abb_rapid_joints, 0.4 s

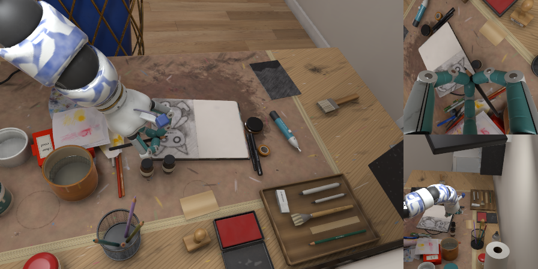R joints -50 2 29 21 79 -23 115, 605 139 164, 5 53 -84, 29 -82 -50, 4, tips 0 -11 131, 11 6 131, -7 2 131. Torso joints 821. Camera 925 65 662, -51 28 -81, 25 95 16
MoveAbsJ [-49.5,1.7,28.7,21.3,78.7,-22.6,115.3], vmax, fine, tool0;
g_MoveTo 4.4;
Set_thumb [0.0,-11.0,131.1];
Set_index [10.9,6.0,131.3];
Set_middle [-7.0,1.5,131.2];
Set_torso [821.2];

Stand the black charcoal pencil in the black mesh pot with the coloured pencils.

MoveAbsJ [-31.6,2.6,23.3,20.4,92.7,-21.5,86.3], vmax, fine, tool0;
g_MoveTo 0.0;
Set_thumb [0.0,-8.3,129.0];
Set_index [3.9,2.5,127.1];
Set_middle [-0.9,0.3,127.1];
